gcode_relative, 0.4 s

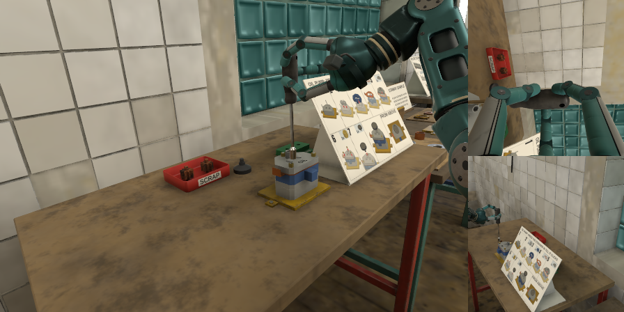R 518 -77 303, 94 32 -8, 25 -53 81, 30, tips 0 -20 149, 17 10 149, -26 15 151. Base. Camera 84 351 346, 79 -51 -34, -56 -82 -8

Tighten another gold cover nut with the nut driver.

G91 G1 X0.8 Y0.3 Z-3.6 A0.0 B0.0 C0.0 S15.2
